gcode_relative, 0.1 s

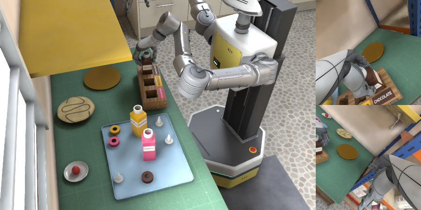R 408 -419 1063, 0 0 -100, 100 0 0, 104, tips 9 -10 133, 25 112 135, 7 113 135, -11 113 131. L 496 -141 939, 0 0 -100, -95 31 0, 48, tips 13 -16 134, 26 -80 136, 7 -80 135, -11 -80 131. Base. Camera 960 938 1815, -31 -63 -71, -90 44 0

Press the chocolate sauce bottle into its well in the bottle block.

T2 G91 G1 X-0.2 Y0.3 Z4.8 A0.0 B0.0 C0.0 S47.7
T2 M100 (ring) 0.2 -2.1 0.1
